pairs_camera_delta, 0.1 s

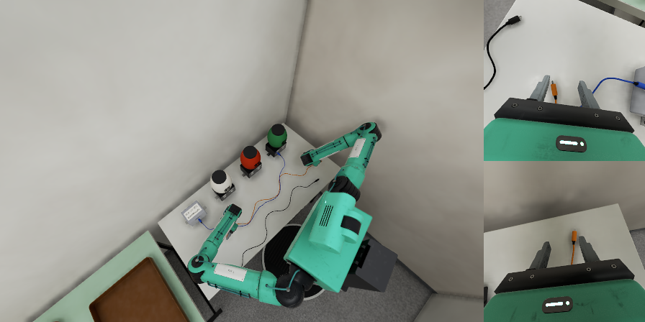R 541 -20 1522, 57 -4 82, 63 67 -40, 58. L -116 467 1335, -34 81 47, -79 -52 33, 58. Base. Camera 2202, -7 -47 -88

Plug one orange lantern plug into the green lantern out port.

R: position x=+26 y=+11 z=+16 rotation rx=+0.5 ry=+4.0 rz=+7.5 | L: position x=+9 y=+4 z=+7 rotation rx=-1.8 ry=-4.7 rz=-8.2 | base forward=+0 left=+0 turn_left=+0.0
